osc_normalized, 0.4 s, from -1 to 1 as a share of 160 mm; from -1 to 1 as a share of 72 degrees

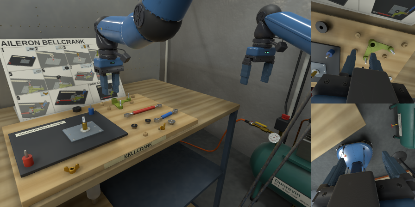R 417 -195 132, 0 0 -100, 0 -100 0, 94. L 596 331 86, 0 1 -100, 38 -93 -1, 36. Camera -108 415 308, 87 -33 -37, -35 -94 2

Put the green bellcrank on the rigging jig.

[0.001, 0.000, 0.000, 0.000, 0.000, 0.000, -1.00, 0.144, -0.077, -0.025, -0.004, 0.001, 0.000, 0.23]
